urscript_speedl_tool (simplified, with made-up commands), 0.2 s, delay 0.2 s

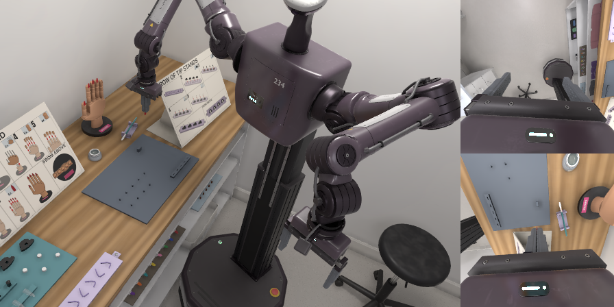R -173 1016 1339, 0 100 0, -89 0 45, 1. L 276 739 511, 0 100 0, -72 0 70, 110. Base. Camera 2064, 10 66 74, 99 -15 0

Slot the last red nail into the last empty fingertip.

right: speedl(in_tool([-0.014, 0.271, -0.098, -0.03, -0.01, 0.04]), a=5)
right: rq_move(255)
left: speedl(in_tool([-0.001, 0.002, -0.001, 0.00, 0.00, 0.00]), a=5)
left: rq_move(0)
set_base([0.000, 0.000, 0.00])
